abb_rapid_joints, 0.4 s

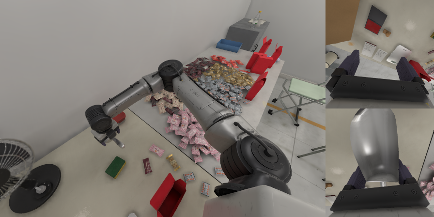R joints 94 44 -105 104 81 -75 74, 542 -220 196, 15 -3 -99, -21 -98 0, 72. L joints 108 63 -95 112 102 -97 50, 460 330 362, 0 0 -100, 0 -100 0, 94. Torso joints 322. Base. Head -66 49. Camera 192 -71 719, 27 -60 -75, -91 -40 0
T_ROB_R: MoveAbsJ [93.6,44.3,-105.1,104.3,80.7,-74.5,74.2], vmax, fine, tool0;
T_ROB_R: g_MoveTo 72.2;
T_ROB_L: MoveAbsJ [107.8,63.3,-94.8,112.5,101.7,-97.2,49.6], vmax, fine, tool0;
T_ROB_L: g_MoveTo 94.0;
Set_torso [321.9];
Set_base [0.0,0.0,0.0];
Set_head [-66.2,48.7];

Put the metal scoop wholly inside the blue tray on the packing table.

T_ROB_R: MoveAbsJ [93.7,44.5,-105.2,104.3,80.7,-74.6,74.0], vmax, fine, tool0;
T_ROB_R: g_MoveTo 62.3;
T_ROB_L: MoveAbsJ [107.8,63.1,-94.8,112.5,101.7,-97.1,49.8], vmax, fine, tool0;
Set_base [-8.9,-28.9,-0.1];
